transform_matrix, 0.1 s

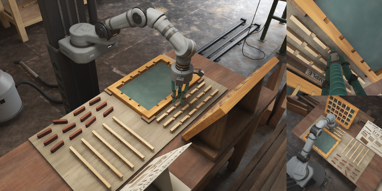R 670 99 58, 0 0 -100, -100 0 0, 30. Base. Camera 1186 -688 963, -50 52 -69, 72 70 1
matrix: -0.001 -1.000 0.004 0.670 -1.000 0.001 0.001 0.099 -0.001 -0.004 -1.000 0.058; gripper: 0.030
base: 0.000 0.000 0.000

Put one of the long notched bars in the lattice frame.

matrix: -0.001 -1.000 -0.001 0.670 -1.000 0.001 -0.005 0.100 0.005 0.001 -1.000 0.050
